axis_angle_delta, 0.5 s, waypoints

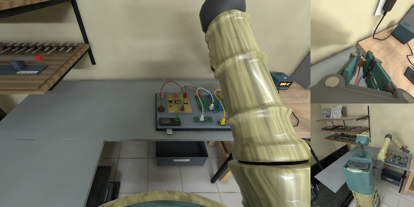R 873 -715 964, 36 -71 -61, -89 -46 1, 15. Base. Head -12 42. Camera 131 -19 1489, 72 -16 -67, -21 -98 0

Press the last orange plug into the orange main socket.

position: 0.1 5.5 11.4; rotation: 0.71 0.51 0.49 32.8; gripper: 0.0
base: 0.0 0.0 0.0
